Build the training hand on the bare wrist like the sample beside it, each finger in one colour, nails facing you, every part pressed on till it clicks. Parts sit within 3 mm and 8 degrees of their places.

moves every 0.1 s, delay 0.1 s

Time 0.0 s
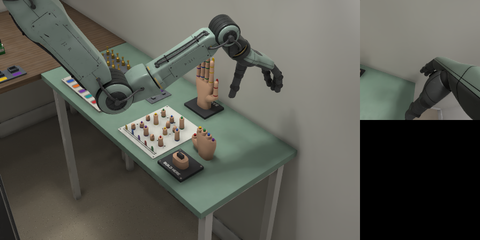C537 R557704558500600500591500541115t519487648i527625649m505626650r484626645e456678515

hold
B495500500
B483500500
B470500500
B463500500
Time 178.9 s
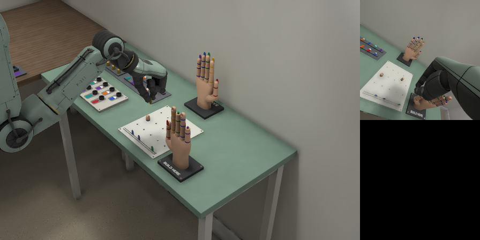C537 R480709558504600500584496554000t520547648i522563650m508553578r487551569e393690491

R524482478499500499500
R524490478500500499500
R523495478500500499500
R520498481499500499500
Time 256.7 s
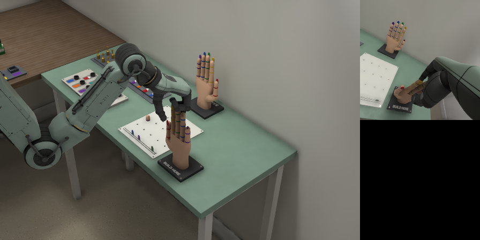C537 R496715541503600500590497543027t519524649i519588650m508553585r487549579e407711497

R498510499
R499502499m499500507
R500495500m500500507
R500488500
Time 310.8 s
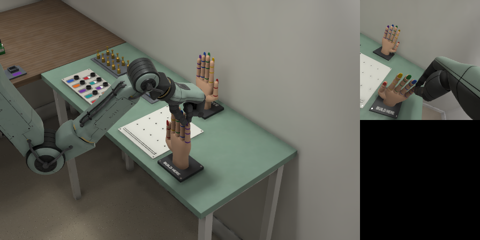C537 R506713530508599508584489552000t520546648i523563650m508554578r487551569e411711491

hold
Rt500499500i500501500
Ri500501500
Rt500498500i499502499
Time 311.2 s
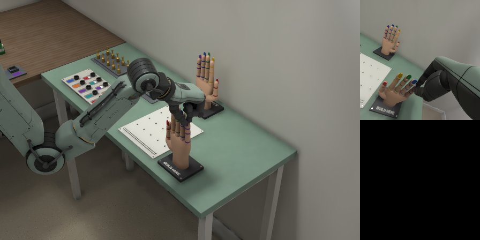C537 R506713530508599508584489552000t519545648i522564650m508554578r487551569e411711491

Rt500495500i499506499m500500501r500500501
Rt500491500i498512499m500499506r500499505
Rt500489500i498513500m500500505r500499506
Rt500488501i498512501m500501505r500499507
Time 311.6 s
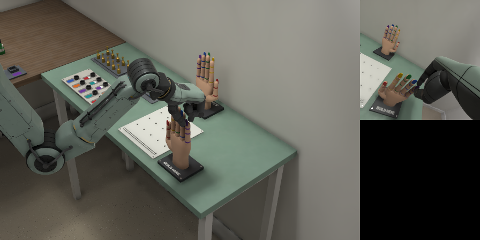C537 R506713530508599508584489552008t519536648i521575649m508553583r487550573e411711491

Rt500488501i498511501m500501504r500499506
Rt500490500i499509500
Rt500495500m500500502
Rt500499500m500500502r500500501
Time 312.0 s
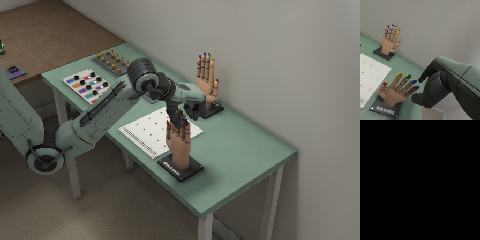C537 R506713530508599508584489552027t519524649i520587650m508554587r487549579e411711491

hold
Rm499499501
Rm499499501
Rm500499501
Rm500499501
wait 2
R498502501499503501500
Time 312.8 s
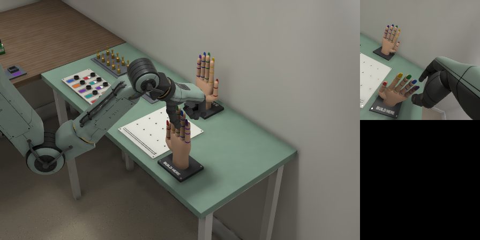C537 R506713530508599508584489552026t519525649i520587650m508552589r487549580e411711491

R496504502497506502500
R495505503497508503500
R495505504497508503500
R496505503497508503500
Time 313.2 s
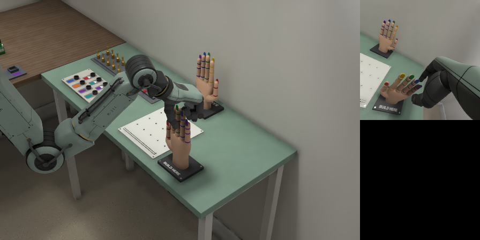C537 R504715531505600504590494543026t519525649i520587650m508552589r487549580e410711493

R496505503498508503500
R496504503498507503500
R496505503498507503500
R497505502
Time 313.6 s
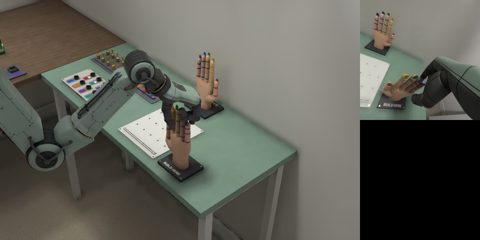C537 R502717532500600500595499532026t519525649i520587650m508552589r487549580e409711495

R499505501
R500506499
R500507499
R499508500
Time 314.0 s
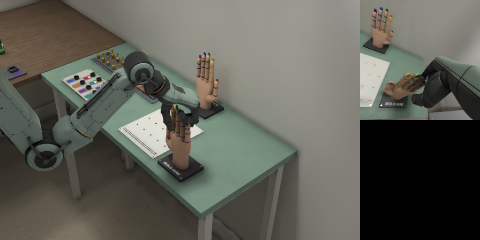C537 R502719532500600500595500532026t519525649i520587650m508552589r487549580e408711495

R499510500
R498513499m500501502
R498516499m500501504
R498517499m500501505
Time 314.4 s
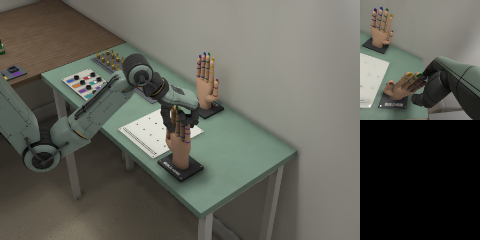C537 R502720532502600500595498532026t519525649i520587650m508552585r487549580e407712494

R498517500499500503500
R498517500m500501506
R498516500m500501507
R499509500
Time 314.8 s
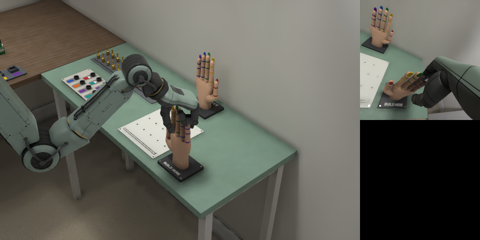C537 R502720532503600500595497532026t519525649i520588650m508553584r487549580e406712494

R500501500m499501508
R501494500m499501508
R501488500m499500507
R500480500m500499503
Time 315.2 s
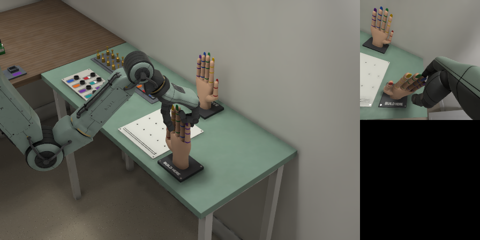C537 R502718532500600499595500532027t519525649i520588650m508553593r487549580e408711495

R499476500m500499498
R500478500m500500496
R501483501m500500496
R501491500
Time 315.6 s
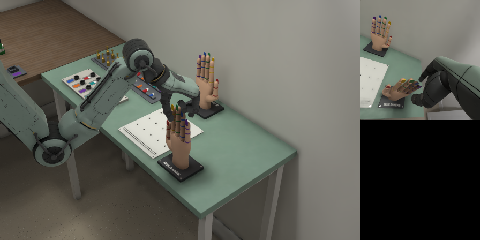C537 R502708532500600500595500532026t519525649i520588650m508553591r487549580e415708497

R500497500
hold
hold
hold
R497498508t501496500i500504500
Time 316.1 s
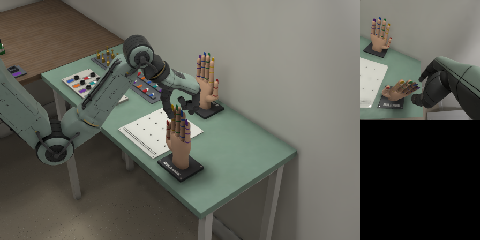C537 R502707532500600500595500532026t519525649i520588650m508552590r487549580e415708497

R494495517t501493500i500507500
R491491527t500490500i500510500
R488488535t500489500i500510500
R487487540t500489500i500511500
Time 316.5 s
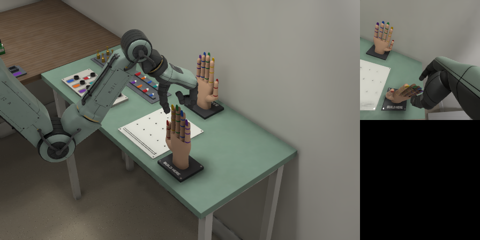C537 R499704541500600500595500532038t519517649i520596650m508552590r487549580e416707503

R486487541t500489500i500511500
R486487540t500489500i500511500
R488487536t500489500i500510500
R490490528
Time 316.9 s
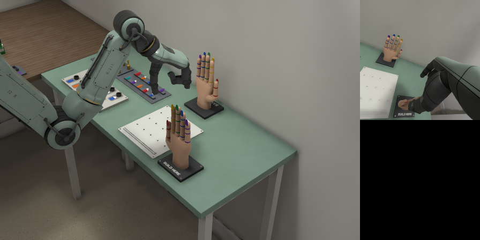C537 R493699557500600499595500532057t520504649i520609650m508552590r487549580e417704511

R493494519
R497497509i500501500
hold
R500500500
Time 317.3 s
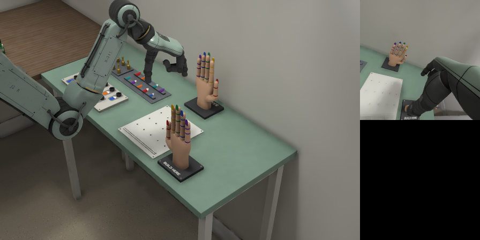C537 R490696566500600499595500532068t519497649i520616650m508552590r487549580e417702516

hold
hold
hold
hold
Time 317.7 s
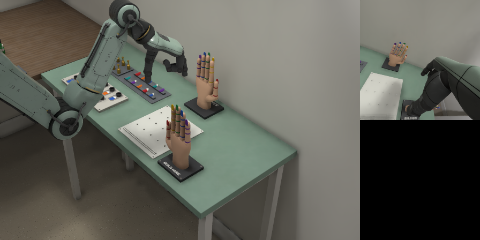C537 R490696566500600500595500532068t519497649i520616650m508552590r487549580e417702516

hold
hold
hold
hold
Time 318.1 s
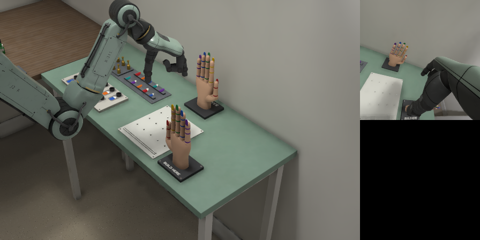C537 R490696566500600500595500532068t519497649i520616650m508552590r487549580e417702516

done
